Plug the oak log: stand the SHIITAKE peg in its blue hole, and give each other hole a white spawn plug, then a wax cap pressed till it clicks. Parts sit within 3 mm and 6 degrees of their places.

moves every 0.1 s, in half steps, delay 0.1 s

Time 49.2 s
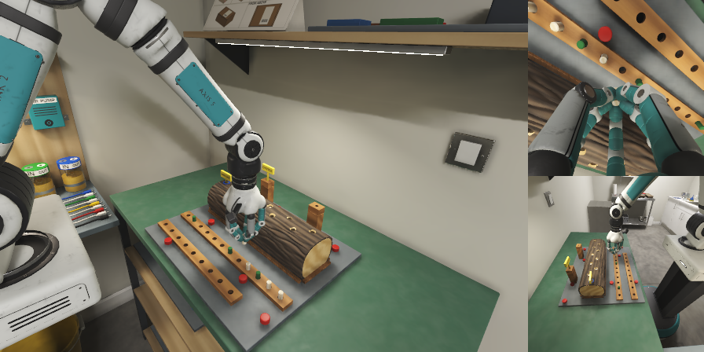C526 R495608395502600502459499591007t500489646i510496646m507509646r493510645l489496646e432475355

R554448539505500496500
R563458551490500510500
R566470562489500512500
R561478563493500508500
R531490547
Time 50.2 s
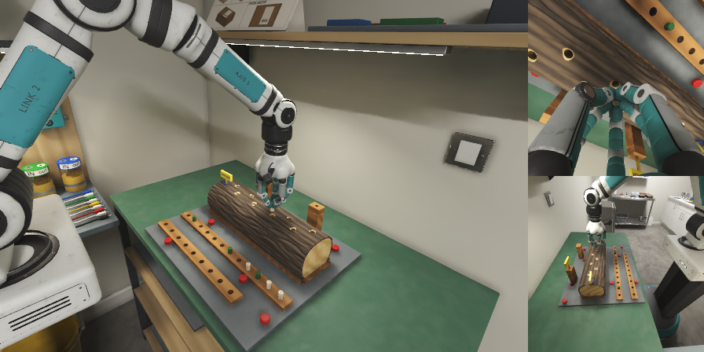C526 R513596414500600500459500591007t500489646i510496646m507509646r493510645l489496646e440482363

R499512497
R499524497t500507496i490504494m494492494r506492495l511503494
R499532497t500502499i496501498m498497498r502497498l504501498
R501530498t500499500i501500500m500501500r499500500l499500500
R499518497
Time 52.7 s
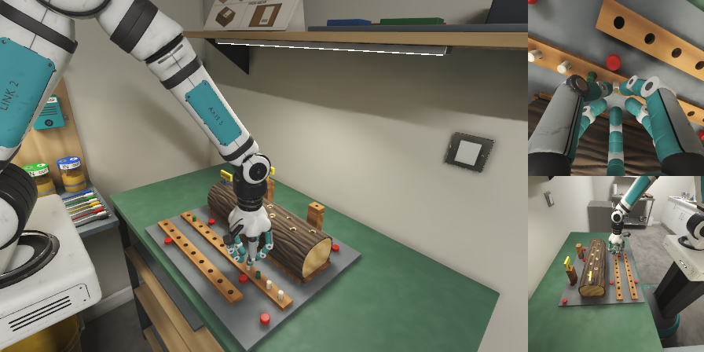C526 R497619384500600500479500598024t500480646i520494647m512516646r488516646l480494647e439478355

hold
R498510499
R498524499
R499530497
R499526497t500501500i498500500m499499500r501499500l502500500
R499516497t500504500i495501500m497496500r503496500l505501500
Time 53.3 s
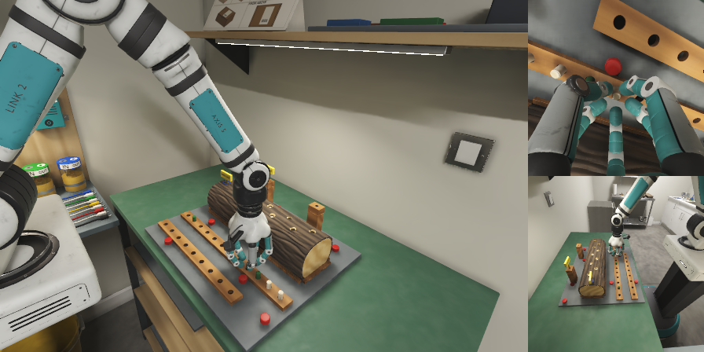C526 R497624385500600500478500598024t500480646i520494647m512516646r488516646l480494647e441480356

R498506499t500508500m495494500r505494500l508502500
Rt500504500i495502500m497496500r503496500l505502500
Rt500504500i495502500m497496500r503496500l505502500
Rt500504500i495502500m498497500r502496500l504502500
Rt500503499i496501498m497496498r503496498l505501498
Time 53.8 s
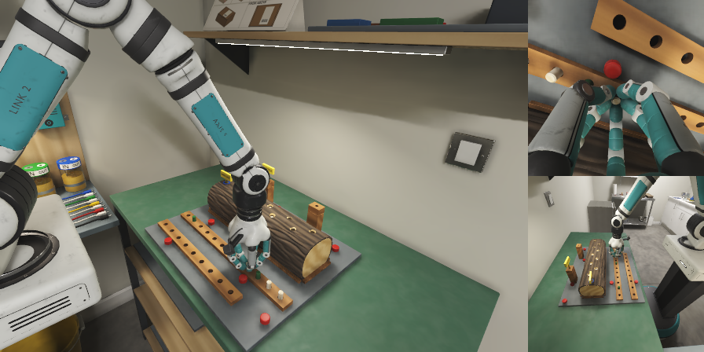C526 R497626385500600500478500598011t500486646i513496647m508511647r492511647l487496647e443481357

Rt500506496i491503494m494492494r506492494l510503494
Rt500509494i486504490m491488490r509488490l515505490
Rt500509494
R498500499i488504492m492489492r508490492l513505491
hold
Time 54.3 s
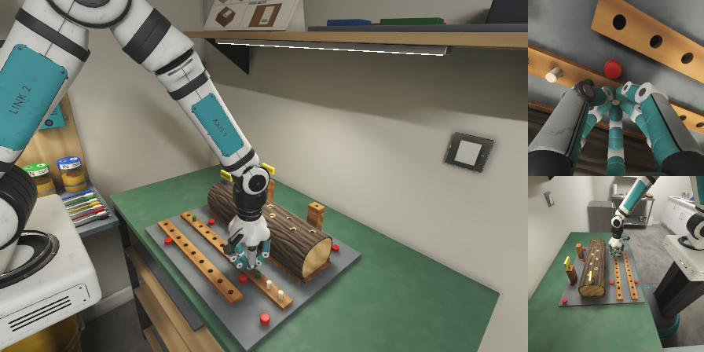C526 R497626385500600500478500598007t500488645i511496646m507509645r494509645l489496646e443481357

hold
hold
R496484498
R494468499
R484458505
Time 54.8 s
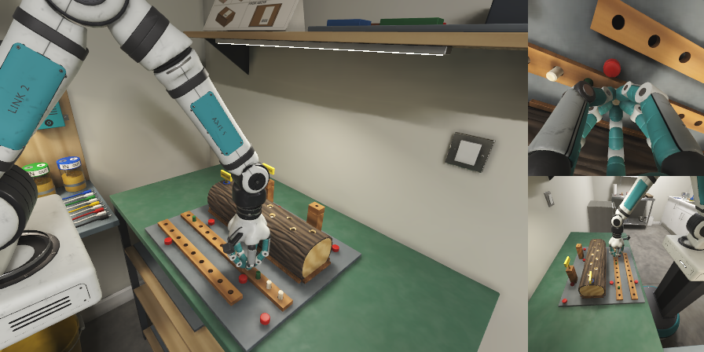C526 R497624385500600500479500598007t500488645i511496645m507509646r494509645l489496646e442481357

R479452513
R498440533
R522430547
R544428556
R556434556
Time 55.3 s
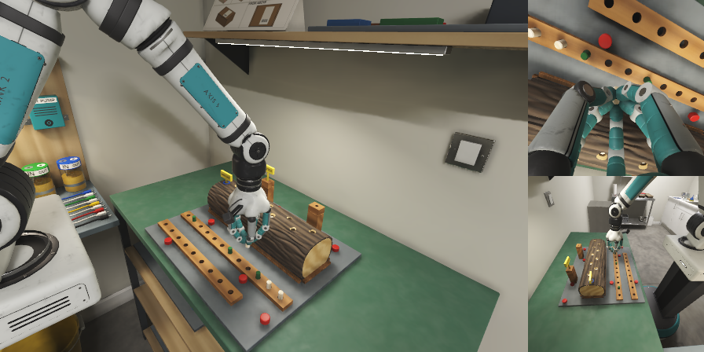C526 R498608393500600500478500598007t500488645i511496646m507509646r494509645l489497646e434476355

R566442555r506490493l513503492
R573450554
R579462551
R579476543
R563496530
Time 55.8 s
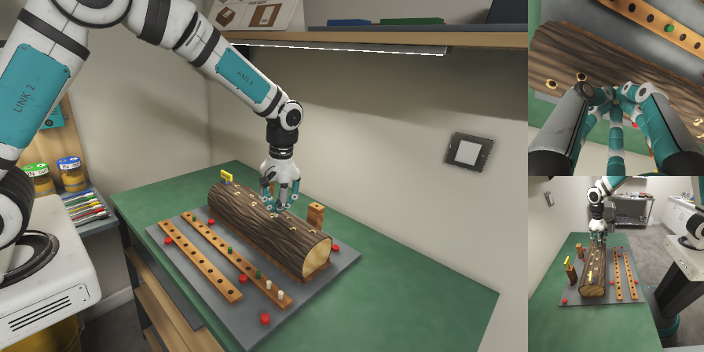C526 R517595408500600500478500598007t500488645i511496645m507509646r494509645l489497646e441481360

R543510517
R519510506
R504502500
hold
hold
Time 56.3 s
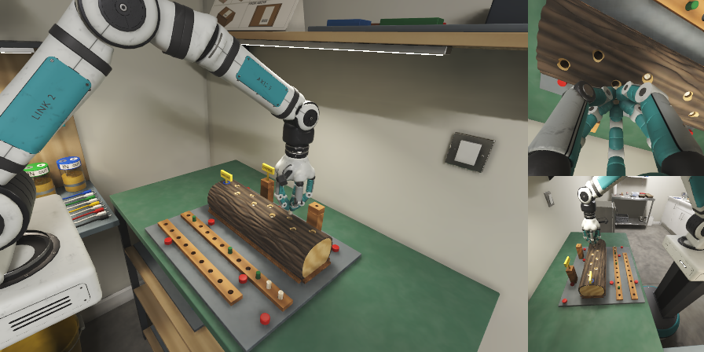C526 R525596412500600500479500598007t500488645i511496645m507509646r494509645l489497646e448487364

R499512497
R499526497t500507496i491503495m495491494r505492495l510502494
R499532497t500502499i497501498m498497498r502497498l503501498
R499528497t500499500i501500500m500501500r500501500l499500500
R499518497
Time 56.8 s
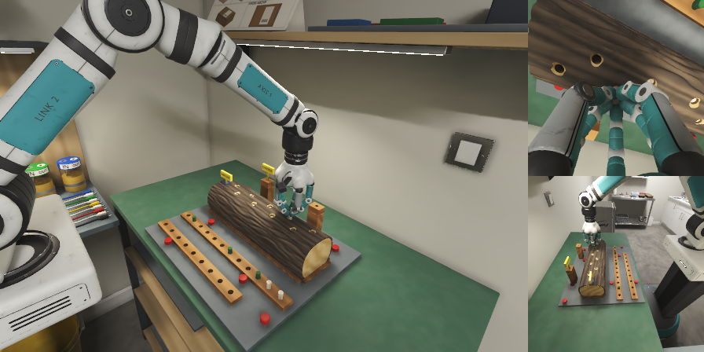C526 R525602412500600500478500598008t500487646i512496646m507510646r494509646l489497646e449489365

Rt500499500m500501500r499501500
Ri501500500m501500500l499500500
Rt500497499i503499499m502502499r498502499l497499499
Rt500495500i505498500m504505500r496505500l493497500
R498488499t500495500
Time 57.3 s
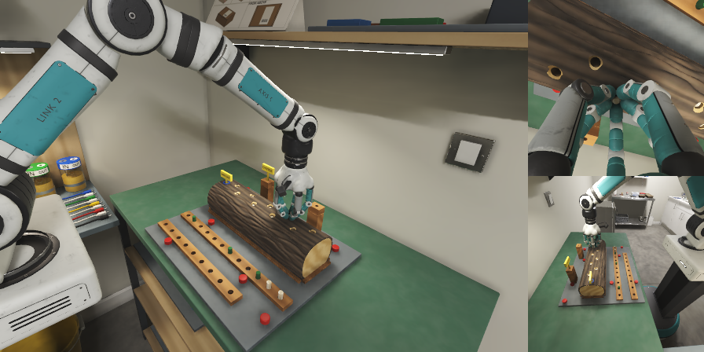C526 R525604411500600500478500598013t500485645i514496645m508511646r492511645l486496645e450490366

R497472496t500496501i504499501r497504501
R494464485t500498501i502499501
R488468468500496500500
R482484446500494500500
R475504425500492500500i501500500
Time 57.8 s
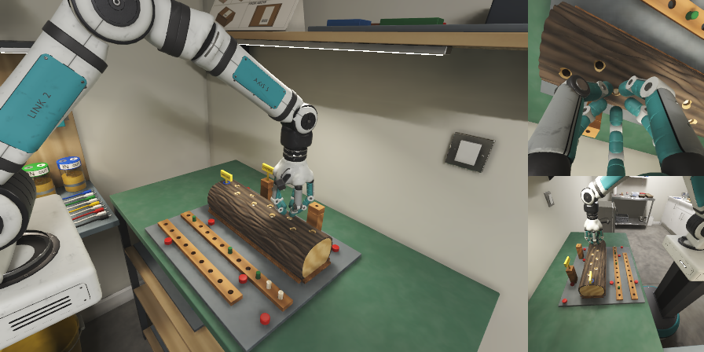C526 R524597407500600500477500597024t500480646i519494647m512516646r489516646l481494646e447486363

R470518413500490500500
R468528409500488500500
R468534409500486500500
R469540412498486499500
R472546418498488499500
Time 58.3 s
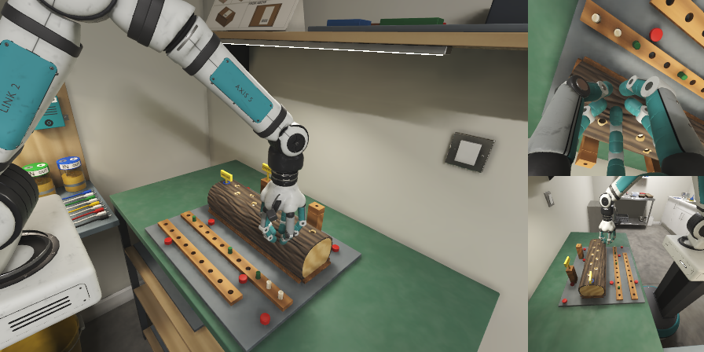C526 R516604384500600501466499594024t500480647i520494646m512516646r489516646l480493646e441479353

R474552426499490502500
R480554445499492502500
R488550468498494499500
R493534487
hold
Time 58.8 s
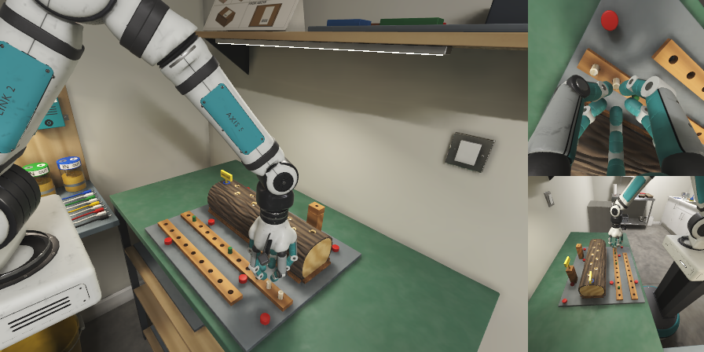C526 R511618370500600500459500591024t500480647i520494646m512516646r489516646l480493646e444480349

hold
hold
hold
R501512498
R501526498
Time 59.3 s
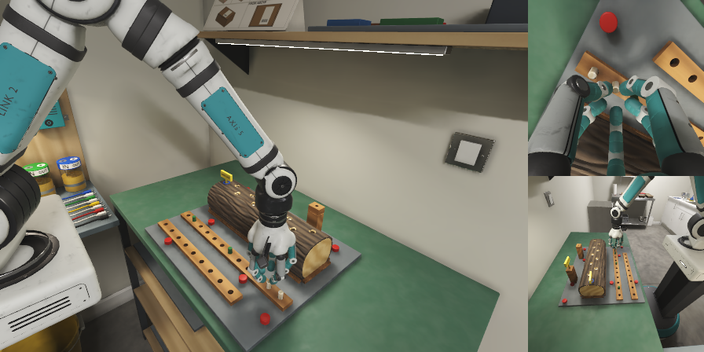C526 R511619370500600500459501591024t500480647i520494646m512516646r489516646l480493646e445481349

R499530497
R498526499502500501500t500502500i499500500m499499500r500499500l501500500
R498516499t500505500i495501500m497496500r502497500l504501500
Ri492503500r504494500l507503500
R498500499t500505500i495502500m497496500r502497500l509503500
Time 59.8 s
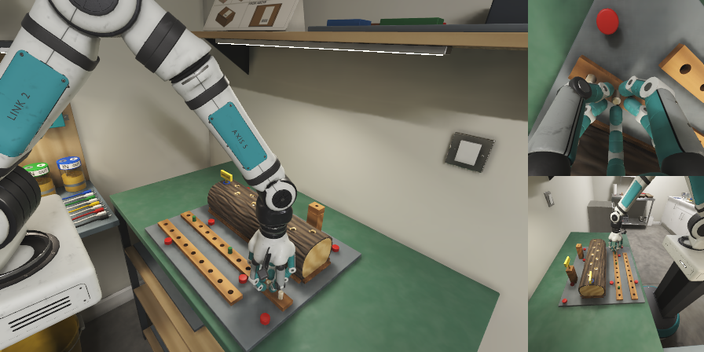C526 R511626370500600500459500591019t500483647i517494647m510514647r489515646l482494646e449484350

Rt500505500i495502500m497496500r503496500l504502500
Rt500505500i496501500m497496500r503496500l504501500
R499498497t500502499i496501498m498498498r502497499l503501498
R499496497t500505496i491503494m495494495r505494495l509503495
R496484498t500508494i486504491m492489491r508490491l514504491
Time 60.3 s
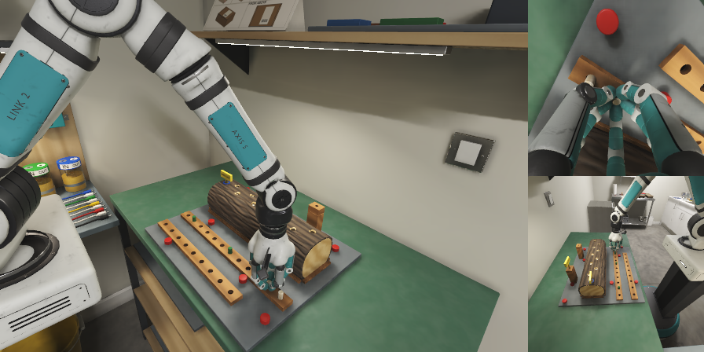C526 R511626370500600500459500591010t500487647i512496647m508511647r492510647l488496647e449484350

R492468502t500509494i486505491r508489491l514504491
R482454515t500508495
R480446532t500504498i491503495m495493496r504494496l508503495
R493436551
R512430566
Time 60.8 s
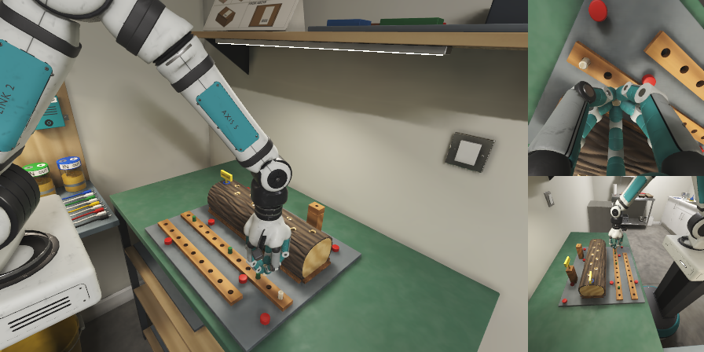C526 R508615375500600500459500591008t500488645i511496646m507510646r493509645l489496646e443479350

R529430571t500505497
R542434569
R556442565t500506497i489504494m495492495r506493495l510504494
R561454559t500505497i491503495m496493495r505494496l509503495
R554476543i490503494m495492495r505493495
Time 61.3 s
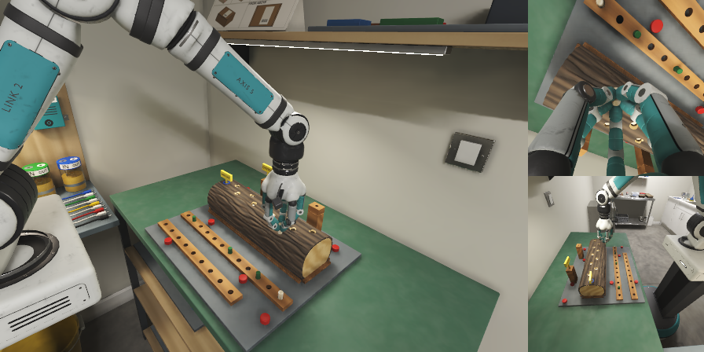C526 R519598393500600500459500591008t500488645i511496646m507510646r493510645l489496646e441480355

R541494525i491503494m496493495r505494496
R522500510
R506500501
R499498497
hold
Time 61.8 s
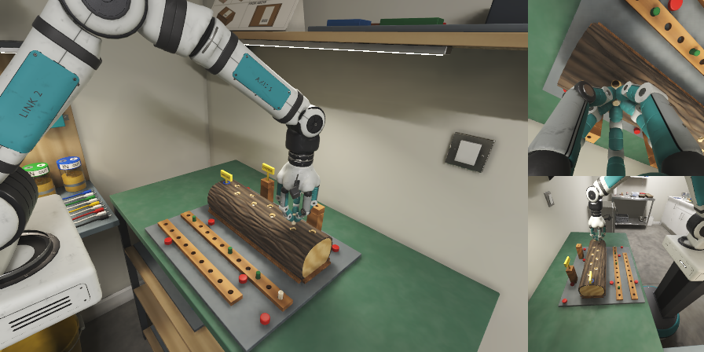C526 R526596399500600500459500591008t500488645i511496646m507510645r493510645l489496646e447484358

R499500497
R499512497
R499524497t500503498i493502496m497495497r503495497l507503496
R499532497t500501499i498501499m499498499r501498499l502501499
R499530497t500499500i501500500m500501500r500501500l499500500
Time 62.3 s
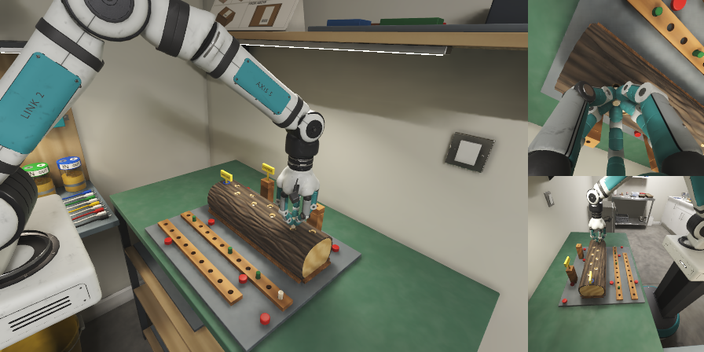C526 R526600399500600500459500591008t500488645i511496646m507510645r493510645l489496646e448485359

R498516499r500501500
R498504499t500499500m500501500r500501500l499500500
Ri501500500m501501500r499501500
Rt500497500i503499500m502502500r498502500l497499500
Rt500495500i505498500m503504500r497504500l494498500
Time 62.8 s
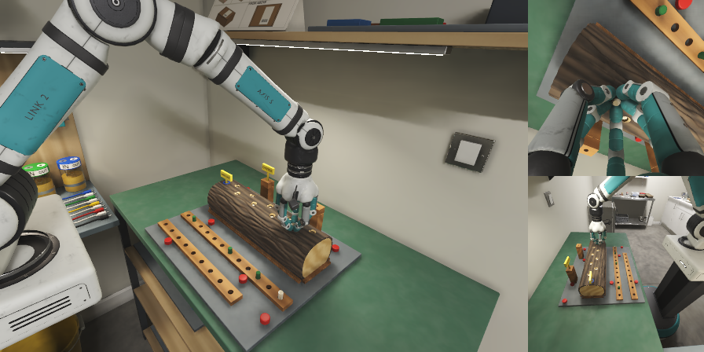C526 R526604399500600500459500591012t500486646i513496646m508512646r492511646l487496646e449486360

R499488497t500495500i505498500
R498474495t500496501m502503501r498503501
R494472478500502500500i503499501r498502501
R489484457500504500500l499499501
R484504434500508500500m501501500r499501500
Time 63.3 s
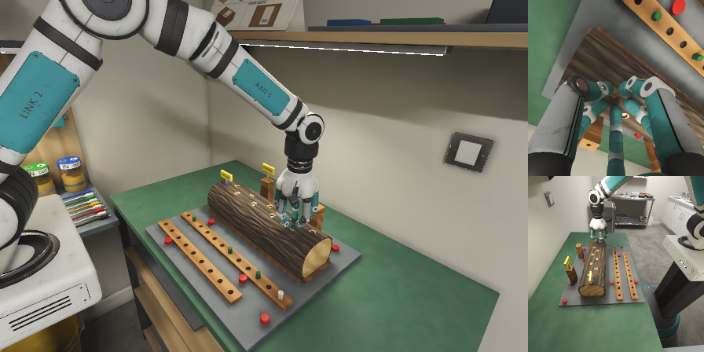C526 R526599396500600500460500592023t500480646i519494646m511516646r489515646l482494646e447485358

R478518415500512500500l499500500
R477530405500516500500
R477536405500518500500
R478544412498516499500
R478552419498514499500
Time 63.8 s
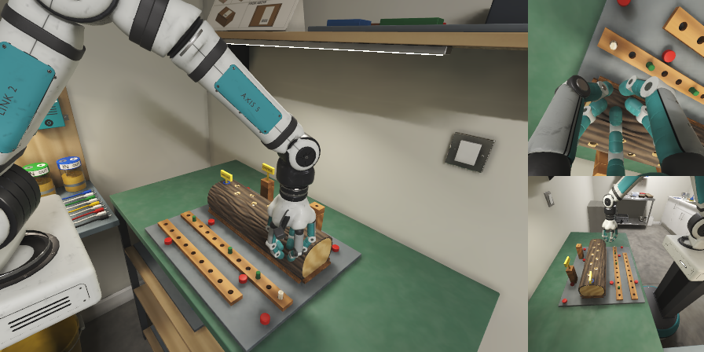C526 R520607373500600501472499596024t500480647i519494647m512516646r488516646l481494646e444480349

R484554441500510500500
R492548468500506500500
R495532488
R496514498
R498500499
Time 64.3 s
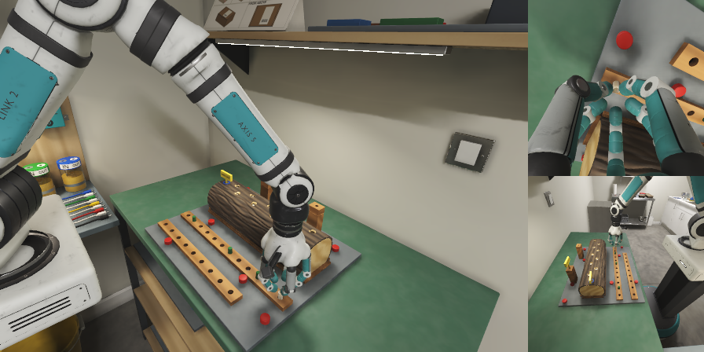C526 R517619362500600500479500598024t500480647i519494647m512516646r488516646l481494646e448482346

hold
hold
hold
R498512499
R498526499
R498530499
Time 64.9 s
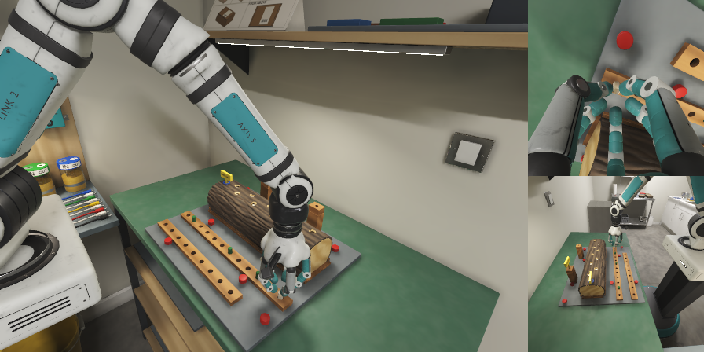C526 R517620362500600500479500598024t500480647i519494647m512516646r488516646l481494646e449483346

R500526500t500502500i498501500m499499500r501499500l501500500
R498516499t500505500i495502500m497496500r503496500l504501500
Rm495494500r505494500l508502500
R498500499t500505500i494502500m497496500r503496500l504501500
Rt500505500i494502500m497496500r503496500l505502500
